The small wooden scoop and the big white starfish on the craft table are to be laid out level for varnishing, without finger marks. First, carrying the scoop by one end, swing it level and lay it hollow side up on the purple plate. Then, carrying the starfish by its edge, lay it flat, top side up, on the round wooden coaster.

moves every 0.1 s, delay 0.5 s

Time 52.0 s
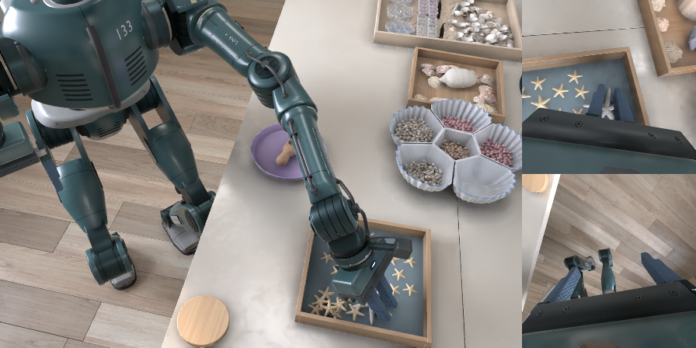C550 R407646357500600500415500447110e335614358 L556697335550579465443500418018e506641425

L500501500500500500497
hold
L500501500500500501497
hold
L500501500500500500500
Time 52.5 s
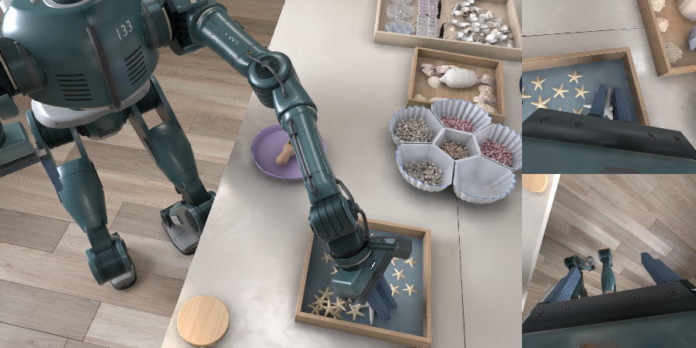C550 R407646357500600500415500447110e335614358 L556697335550579465442500418014e506641425

hold
hold
L500499500
L500497501
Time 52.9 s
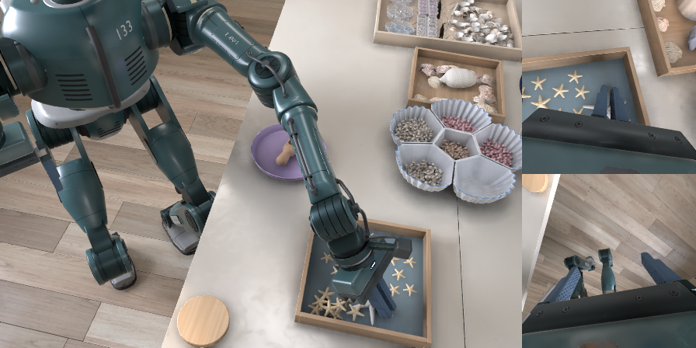C550 R407646357500600500415500447110e335614358 L556697335550580465442500418007e506641425

L499495502
L498493505
L497491508
L496488511
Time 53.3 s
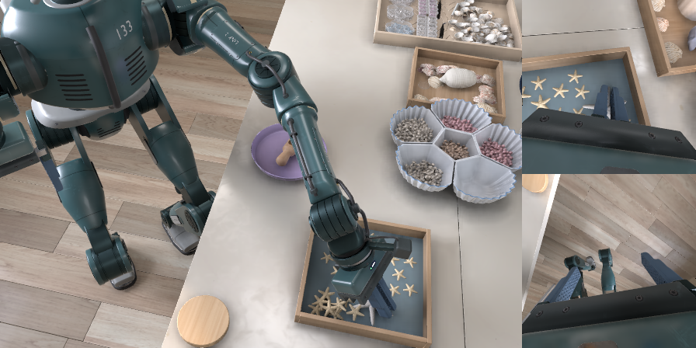C550 R407646357500600500415500447110e335614358 L556697335550579465442500418007e506641425

L495484512
L495480512
L496480511e509481512
L496485507e504484509
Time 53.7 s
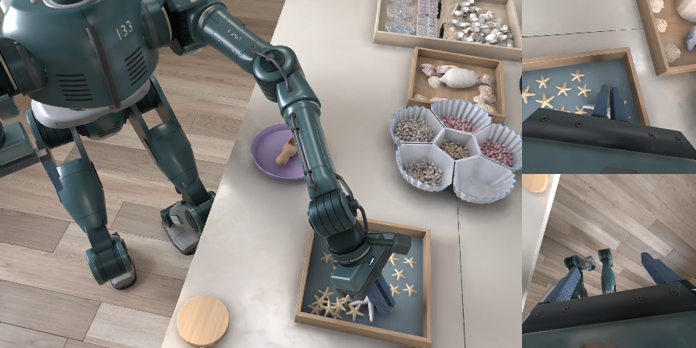C550 R407646357500600500415500447110e335614358 L555694336550579465442500418007e508639427

L498492504e502492505
hold
hold
hold
